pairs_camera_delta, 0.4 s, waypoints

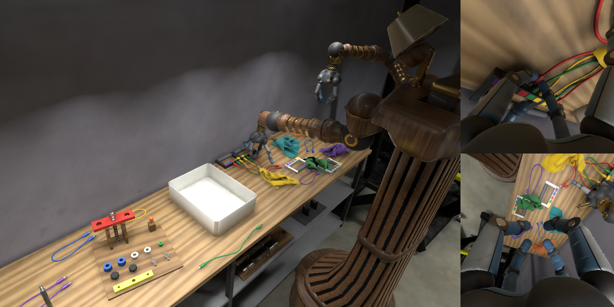R 546 -311 1796, -5 84 55, -41 -52 75, 44, tips 0 -32 178, 31 0 179, 0 31 178, -32 0 179. L 157 15 2100, -25 91 34, 75 40 -53, 162, tips 0 147 155, 15 3 181, 0 -34 132, -14 1 180. Base. Camera 1170, 5 -84 -54

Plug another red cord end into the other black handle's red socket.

R: position x=+0 y=+0 z=+0 rotation rx=+0.0 ry=+0.0 rz=+0.0 grip=+1 thumb thumb_x=+0 thumb_y=+0 thumb_z=+0 index index_x=+0 index_y=+0 index_z=+0 middle middle_x=+0 middle_y=+0 middle_z=+0 ring ring_x=+0 ring_y=+0 ring_z=+0 | L: position x=-9 y=-5 z=+11 rotation rx=+0.7 ry=-0.8 rz=+0.3 thumb thumb_x=+0 thumb_y=+1 thumb_z=-1 index index_x=-7 index_y=+0 index_z=-3 middle middle_x=+0 middle_y=+0 middle_z=+1 ring ring_x=+7 ring_y=+0 ring_z=-3 | base forward=+0 left=+0 turn_left=+0.0
